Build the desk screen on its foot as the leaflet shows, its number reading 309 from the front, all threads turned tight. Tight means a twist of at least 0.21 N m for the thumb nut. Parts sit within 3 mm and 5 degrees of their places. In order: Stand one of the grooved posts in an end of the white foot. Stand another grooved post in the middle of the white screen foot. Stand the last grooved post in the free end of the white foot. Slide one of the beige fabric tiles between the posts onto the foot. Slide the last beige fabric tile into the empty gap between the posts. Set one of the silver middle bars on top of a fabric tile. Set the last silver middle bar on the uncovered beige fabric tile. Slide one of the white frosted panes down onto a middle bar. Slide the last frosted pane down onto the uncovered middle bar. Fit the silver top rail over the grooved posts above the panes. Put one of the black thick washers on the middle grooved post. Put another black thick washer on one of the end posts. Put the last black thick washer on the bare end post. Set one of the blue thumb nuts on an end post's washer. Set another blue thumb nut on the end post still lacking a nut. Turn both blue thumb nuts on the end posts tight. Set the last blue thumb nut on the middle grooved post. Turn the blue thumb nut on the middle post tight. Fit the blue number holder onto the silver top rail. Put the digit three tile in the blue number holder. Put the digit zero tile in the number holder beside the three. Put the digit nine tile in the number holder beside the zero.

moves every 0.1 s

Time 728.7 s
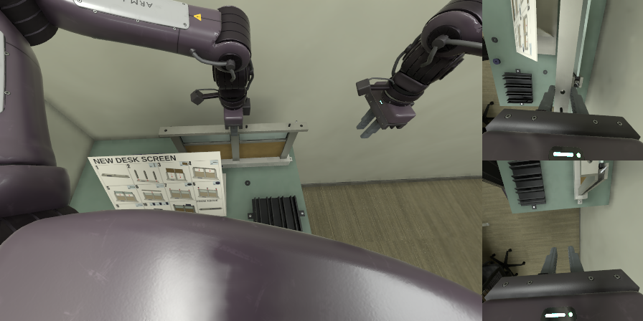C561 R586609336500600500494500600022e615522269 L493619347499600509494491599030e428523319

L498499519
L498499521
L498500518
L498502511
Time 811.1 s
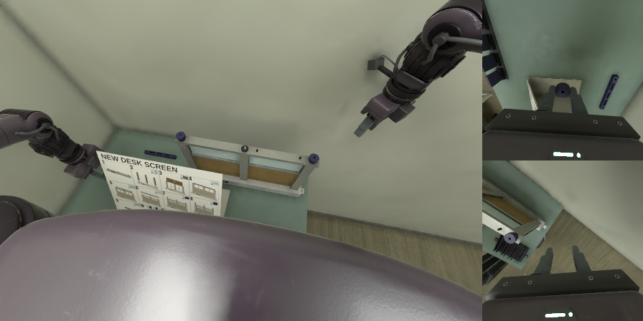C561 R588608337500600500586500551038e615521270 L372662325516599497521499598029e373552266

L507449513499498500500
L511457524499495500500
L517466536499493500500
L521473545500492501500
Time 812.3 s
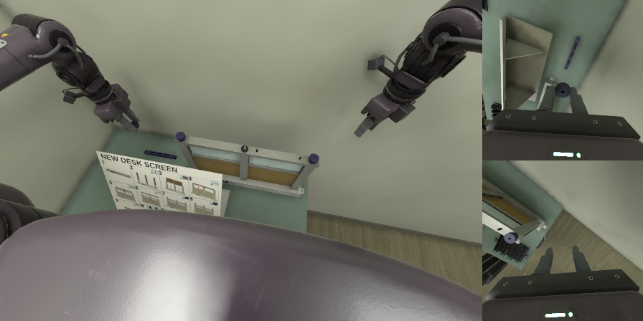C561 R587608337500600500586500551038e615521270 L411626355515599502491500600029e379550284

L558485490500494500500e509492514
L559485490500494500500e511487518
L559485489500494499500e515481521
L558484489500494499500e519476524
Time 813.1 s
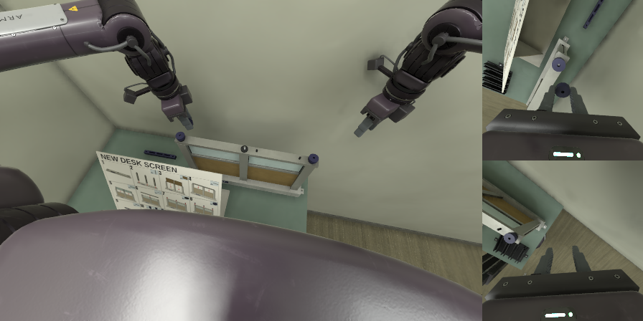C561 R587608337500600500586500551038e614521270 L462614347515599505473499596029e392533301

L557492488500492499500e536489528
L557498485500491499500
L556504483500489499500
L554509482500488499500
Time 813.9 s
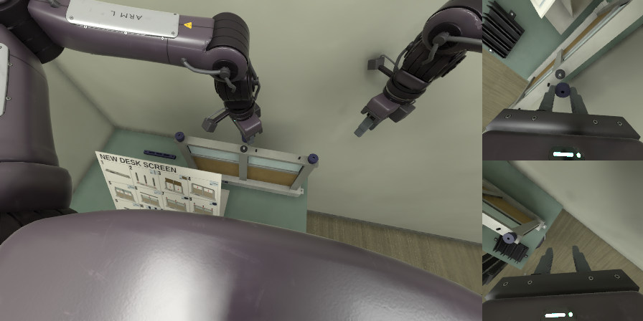C561 R587608337500600500586500551038e614521269 L505617336514599510447499585029e424531320

L506501497
hold
hold
hold
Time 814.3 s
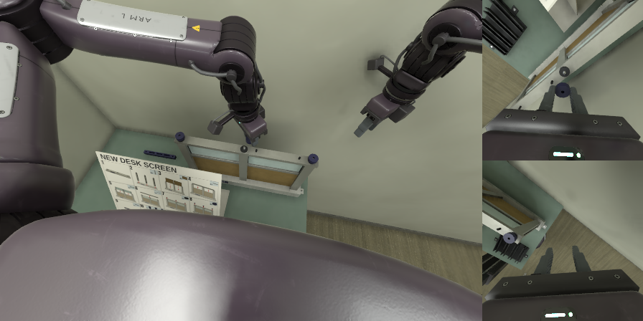C561 R587608337500600500586500551038e614521270 L507618335514599509446500584029e426531321

hold
hold
L498500498
L497500498
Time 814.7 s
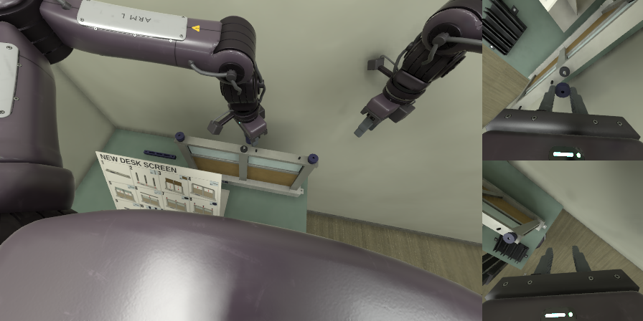C561 R587608337500600500586500551038e614521270 L507618335514599509446500584029e426531321

hold
hold
hold
hold
L496500497
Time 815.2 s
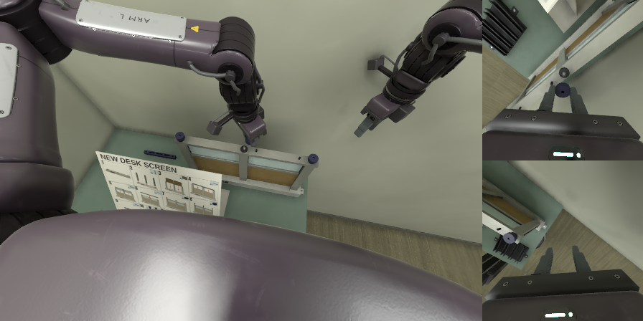C561 R587608337500600500586500551038e614521270 L507618335514599509446500584029e426531321

L493500495
L490502494
L489503494
L492505495
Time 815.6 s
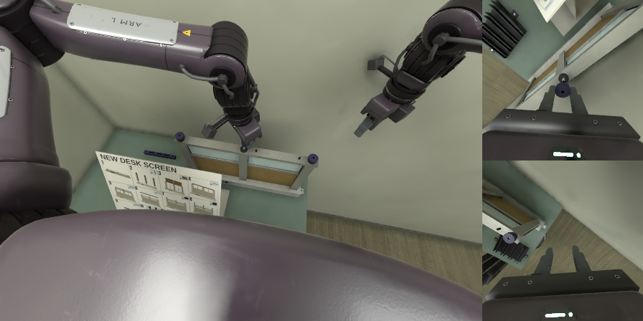C561 R587608337500600500586500551038e614521270 L504619334514599509446500584029e422532320

L496506497
L498507498
L499507499
L499507499
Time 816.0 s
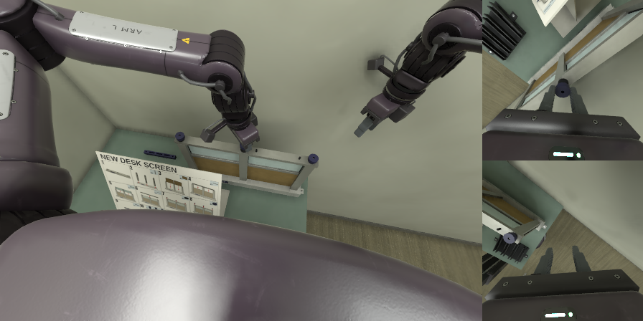C561 R587608337500600500586500551038e614521270 L502622333514599509446500584029e422534320

L499506499
L499504499
L499502499
hold
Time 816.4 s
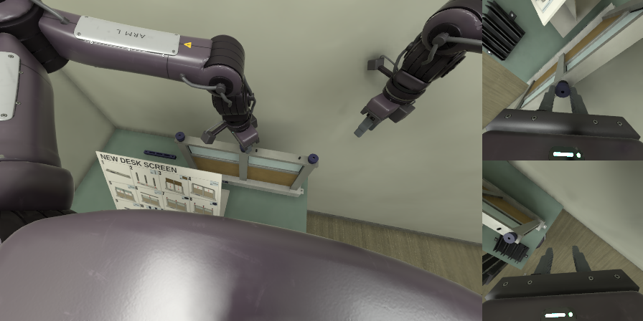C561 R587608337500600500586500551038e614521270 L503624333514599509446500584029e422535321

hold
hold
L499502499500500500510
L499502499500500500509
hold
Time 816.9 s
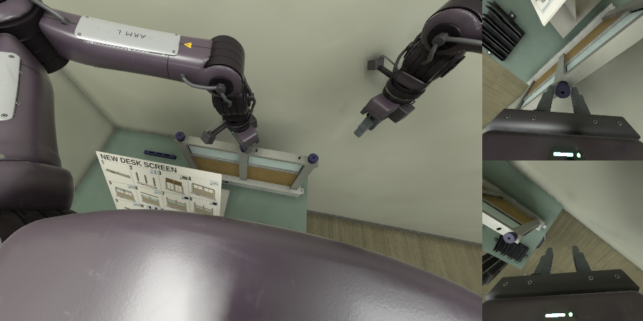C561 R587608337500600500586500551038e614521270 L502624333514599509446500584039e422535321

hold
L499500498498500504500
L497500497493500512500e534485505
L497499497491492513500e538481504
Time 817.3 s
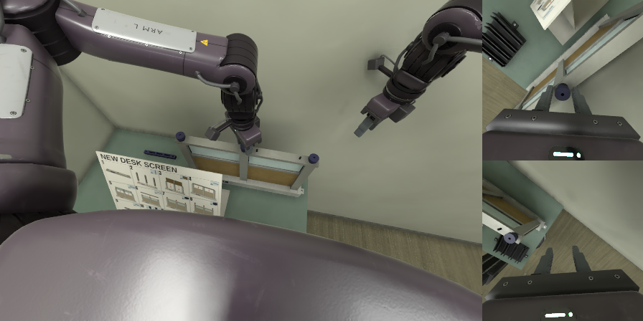C561 R587608337500600500586500551038e615521270 L502625333503600502445500583038e429532322

L500498499495478507500e523484500
L499499499499469502500
L497500499500466500500e501503501
L497500499500473499462
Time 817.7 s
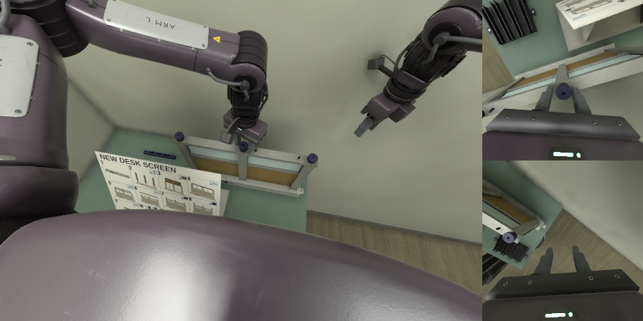C561 R587608337500600500586500551038e614521270 L502625332500600500414500551038e433529322

L497500499500487500500
hold
hold
hold
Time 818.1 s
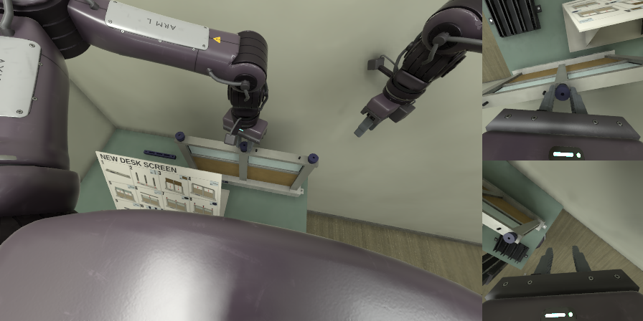C561 R587608337500600500586500551038e614521270 L502625332499600499411500546028e433530322

hold
hold
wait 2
L499499499501524500500
L499499499500548499500e504491498
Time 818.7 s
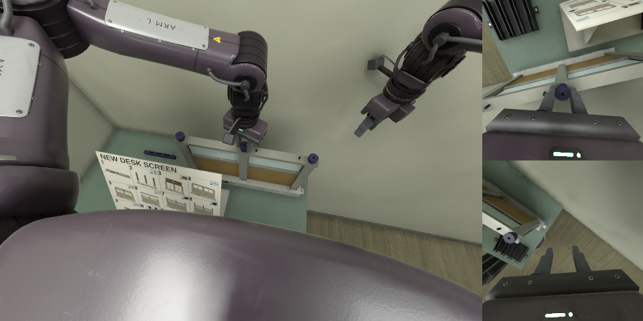C561 R587608337500600500586500551038e614521270 L502625332499600500419500558028e434529322

L500499499500556500500
L500499498500556500500e507488497
L500499498500556500500
L499499499500556500500e506487496
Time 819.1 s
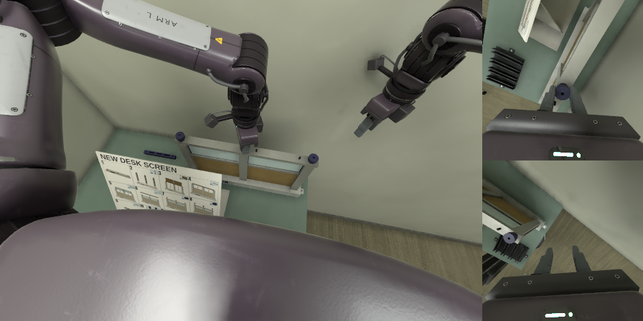C561 R587608337500600500586500551038e614521270 L502625332499600500480500598027e436524321

L499499499500556500500
L499499498500557500500
L499499498499557499500e507487495
L499499499499556500500
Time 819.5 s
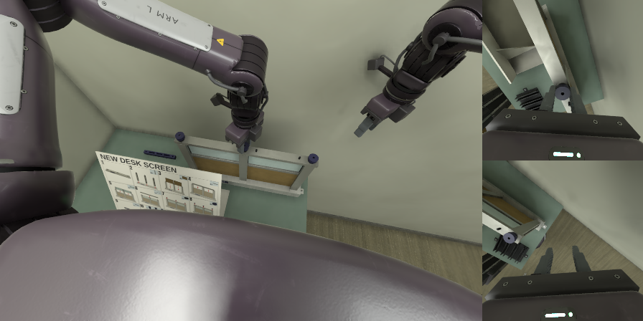C561 R587608337500600500586500551038e614521270 L502625332500600500569500572027e438518318

L499498499500556500500
L499498498500557500500e510486493
L499498498500557500500e507492496
L499498498499556500500
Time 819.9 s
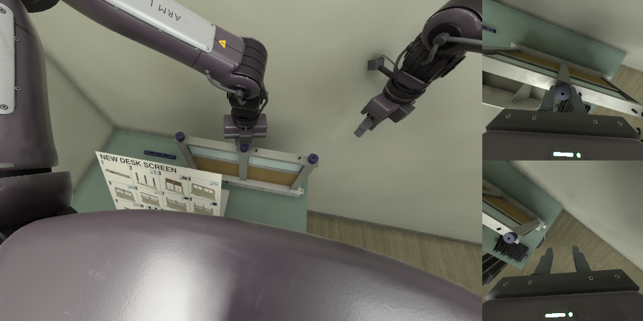C561 R587608337500600500586500551038e614521269 L502625332500600500600500495027e441513316

L499498499499556500500e501502501
L499498499500556500500
L499498499500557500500e502501501
L499498498500557500500e501501501
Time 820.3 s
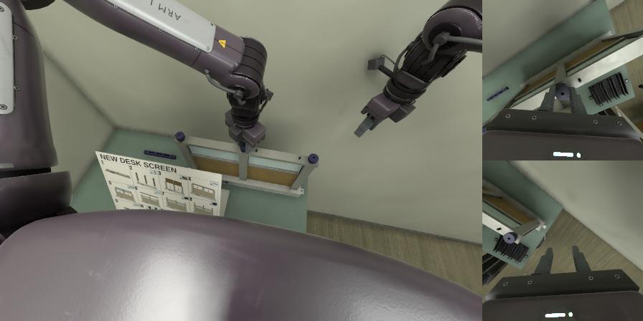C561 R587608337500600500586500551038e614521269 L502625332500600500561500421027e441512316

L499498498500556500500e501502501
L499498499500556500500e501502501
L499498499500556500500e502501501
L499498499500556500500e503501501
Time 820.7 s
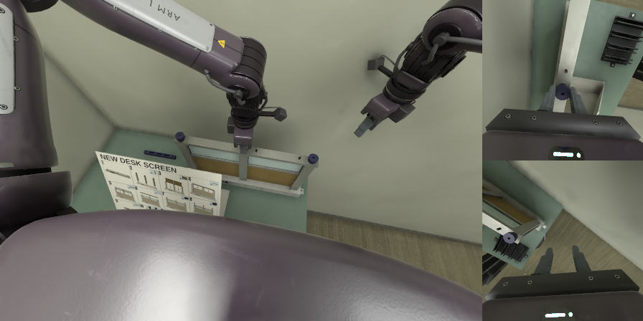C561 R587608337500600500586500551038e614521269 L502625332500600500480500402027e441512316

L499498499500557500500e504499499
L499498499500557500500e502501500
L499498498500556500500e503500500
L499498498500552500511
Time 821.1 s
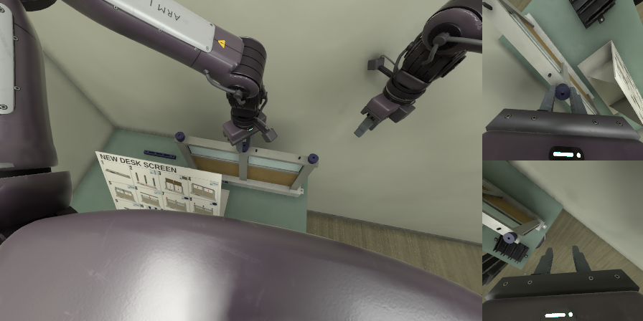C561 R587608337500600500586500551038e614521269 L502625332500600500419500442027e441512316

L499498498500533500500
L499498499500512500500
hold
hold
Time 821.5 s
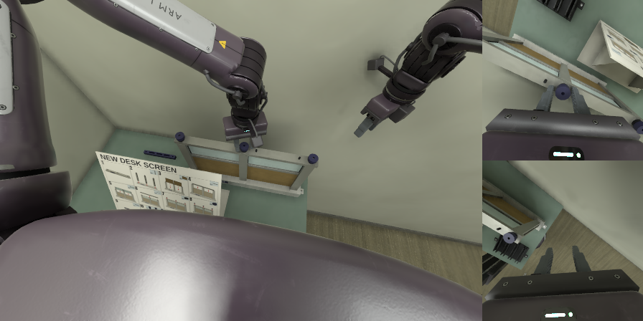C561 R587608337500600500586500551038e614521270 L502625332500600500402500479038e442510315

hold
L498499499500495500500
L498500499500475500500
L498500499500454500500
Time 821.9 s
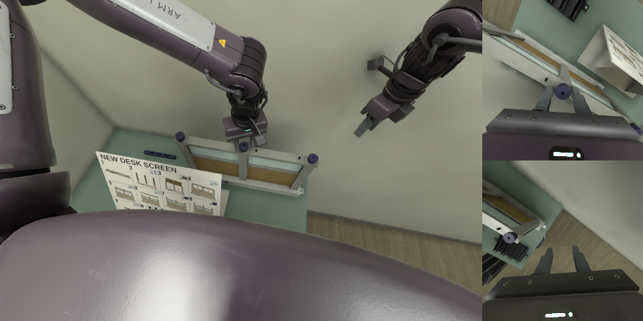C561 R587608337500600500586500551038e614521270 L502625332500600500407500463038e441511316

L499500499500444500500
L499499498500442500500
L499499498500442500500
L499499499500442500500e496513505
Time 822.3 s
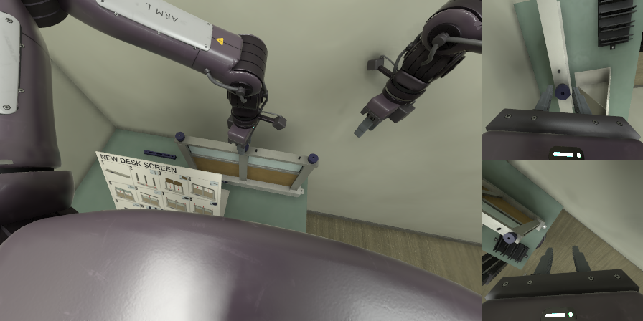C561 R587608337500600500586500551038e614521270 L502625332500600500468500405038e438518319

L499500499501442500500
L498500499501442500500
L498499499500442500500
L499499499500442500500
